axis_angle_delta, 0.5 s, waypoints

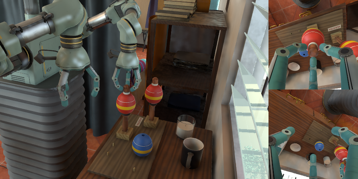R 389 -302 1236, 0 0 -100, 0 100 0, 96, tips 0 -56 146, 48 28 146, -49 28 147. L 470 -41 1162, 0 0 -100, -22 98 0, 35, tips 0 26 146, 22 -13 146, -23 -13 146. Base. Camera 738 -867 1570, -25 87 -44, 95 30 5

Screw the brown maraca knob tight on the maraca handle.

right position: 0.0 0.0 0.0; gripper: 9.6; thumb: 0.0 0.0 0.0; index: 0.0 -0.1 0.0; middle: 0.0 -0.1 0.0
left position: 0.0 0.0 0.0; rotation: 0.54 0.18 0.82 0.1; gripper: 2.0; thumb: 0.0 -0.5 0.0; index: -0.5 0.3 0.0; middle: 0.9 0.5 0.0
base: 0.0 0.0 0.0
